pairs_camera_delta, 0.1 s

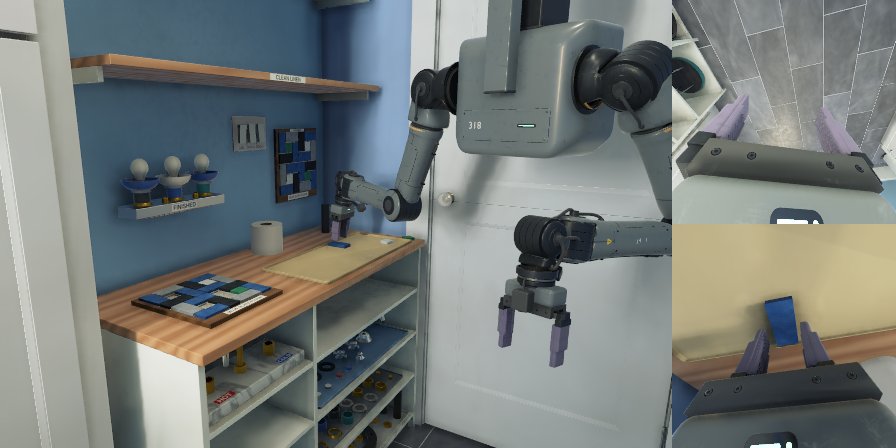R 13 43 1804, -12 95 29, -55 18 -81, 45. L 353 228 885, -4 99 12, 57 12 -81, 94. Base. Camera 465, 0 -98 -21

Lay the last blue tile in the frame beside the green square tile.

R: position x=-1 y=+0 z=+0 rotation rx=+0.4 ry=+0.0 rz=+0.0 | L: position x=+0 y=+0 z=+0
